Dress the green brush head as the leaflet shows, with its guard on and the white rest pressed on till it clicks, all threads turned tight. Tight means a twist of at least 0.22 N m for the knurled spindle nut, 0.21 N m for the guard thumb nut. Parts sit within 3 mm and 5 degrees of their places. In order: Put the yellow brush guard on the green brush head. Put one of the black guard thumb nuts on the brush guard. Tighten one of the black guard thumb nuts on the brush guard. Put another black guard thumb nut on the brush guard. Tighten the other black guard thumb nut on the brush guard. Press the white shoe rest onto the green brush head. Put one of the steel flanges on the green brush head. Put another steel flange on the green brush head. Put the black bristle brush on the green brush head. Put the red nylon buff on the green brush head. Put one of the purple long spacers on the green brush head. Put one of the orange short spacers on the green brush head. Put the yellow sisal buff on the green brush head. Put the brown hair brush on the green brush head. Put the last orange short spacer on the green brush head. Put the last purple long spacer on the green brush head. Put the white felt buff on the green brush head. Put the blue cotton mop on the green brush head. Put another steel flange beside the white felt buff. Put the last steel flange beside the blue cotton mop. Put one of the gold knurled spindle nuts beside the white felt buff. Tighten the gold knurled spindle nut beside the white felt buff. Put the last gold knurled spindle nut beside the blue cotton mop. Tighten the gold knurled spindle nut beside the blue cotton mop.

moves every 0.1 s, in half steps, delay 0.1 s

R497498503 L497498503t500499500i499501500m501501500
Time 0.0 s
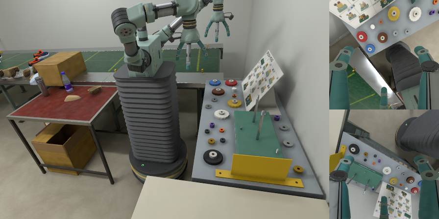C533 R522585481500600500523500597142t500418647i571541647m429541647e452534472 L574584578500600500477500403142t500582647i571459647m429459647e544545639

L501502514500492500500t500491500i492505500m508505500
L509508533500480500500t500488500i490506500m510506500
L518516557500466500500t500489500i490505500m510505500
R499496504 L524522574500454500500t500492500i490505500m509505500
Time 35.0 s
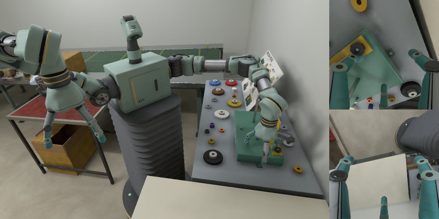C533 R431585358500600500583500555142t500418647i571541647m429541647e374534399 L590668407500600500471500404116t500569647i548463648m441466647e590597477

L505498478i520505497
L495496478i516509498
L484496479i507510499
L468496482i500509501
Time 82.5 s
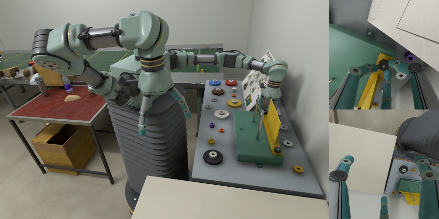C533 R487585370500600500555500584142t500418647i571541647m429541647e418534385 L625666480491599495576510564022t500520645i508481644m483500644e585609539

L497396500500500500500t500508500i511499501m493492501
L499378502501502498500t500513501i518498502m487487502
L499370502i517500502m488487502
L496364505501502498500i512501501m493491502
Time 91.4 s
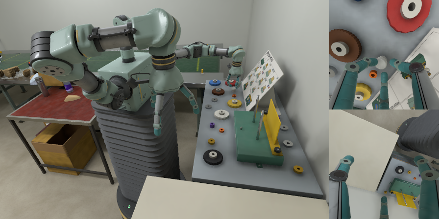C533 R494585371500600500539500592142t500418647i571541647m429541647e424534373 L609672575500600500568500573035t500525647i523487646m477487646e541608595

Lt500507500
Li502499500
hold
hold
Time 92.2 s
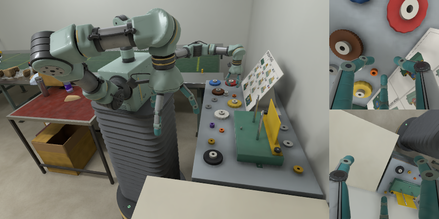C533 R494585371500600500539500592142t500418647i571541647m429541647e424534373 L609670575500600500568500573051t500534647i529483646m471483646e541607595

L442476460500464500500
L430478450498456499500
L430492450500456500500
L438506456500462500500
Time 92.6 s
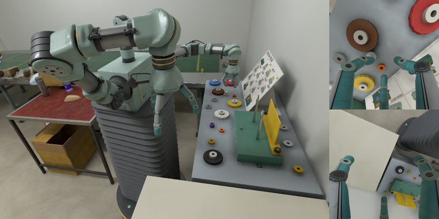C533 R494585371500600500539500592142t500418647i571541647m429541647e424534373 L599667568501600500550500586051t500534647i529483646m471483646e537606600

L454516467500474500500
L471516479499484502500
L483510489499490502500
L489506494
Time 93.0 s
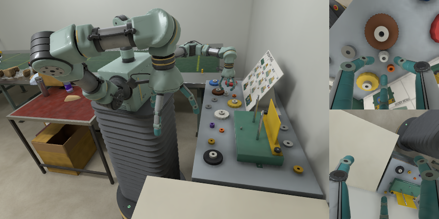C533 R494585371500600500539500592142t500418647i571541647m429541647e424534373 L592670563500600500536500593051t500534647i529483646m471483646e534608603

L493502496
hold
hold
hold
hold
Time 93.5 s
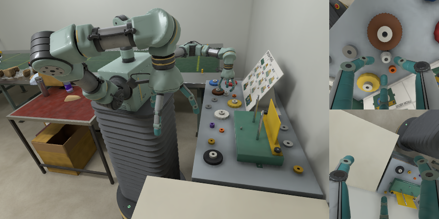C533 R494585371500600500539500592142t500418647i571541647m429541647e424534373 L591671562500600500535500594051t500534647i529483646m471483646e533608603

L490474502
L481446508
L470412511
L462390515
L456376516
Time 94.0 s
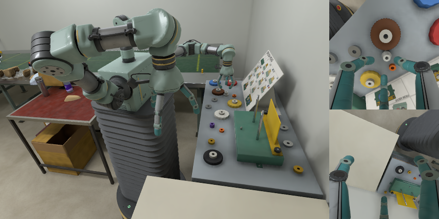C533 R494585371500600500539500592142t500418647i571541647m429541647e424534373 L589663564500600500535500594051t500534647i529483646m471483646e531605605

L456372518
L458378517
L462390515
L470416509
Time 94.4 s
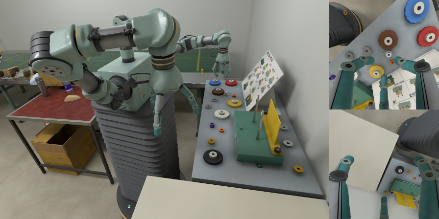C533 R494585371500600500539500592142t500418647i571541647m429541647e424534373 L582641567501600500535500594051t500534647i529483646m471483646e527599609

L479442506
L486466504
L492480504
hold
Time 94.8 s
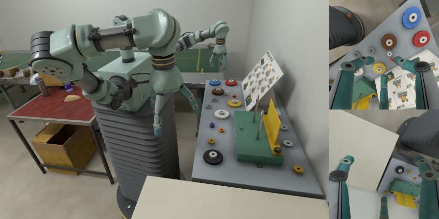C533 R494585371500600500539500592142t500418647i571541647m429541647e424534373 L578630568500600500535500594051t500534647i529483646m471483646e526596609

hold
hold
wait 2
L478492508
L455486517
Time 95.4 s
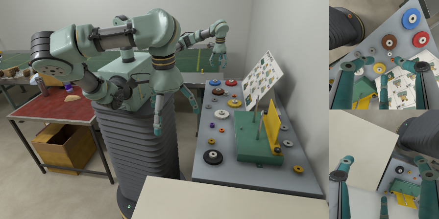C533 R494585371500600500539500592142t500418647i571541647m429541647e424534373 L577629568500600500535500594051t500534647i529483646m471483646e526595609

L426478530
L406474539
L391480545
L387490546
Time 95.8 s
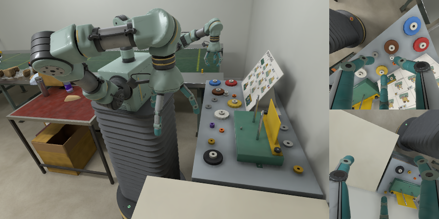C533 R494585371500600500539500592142t500418647i571541647m429541647e424534373 L567626573500600500535500594051t500534647i529483646m471483646e518596615

L396504541
L412514534
L437516523e437510523
Re504500498 L458514517e453502516
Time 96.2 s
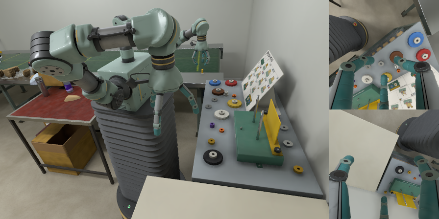C533 R494585371500600500539500592142t500418647i571541647m429541647e424534373 L549626580501600500535500594051t500534647i529483646m471483646e502599622

L474508510e470498509
L485506506e481496505
hold
hold
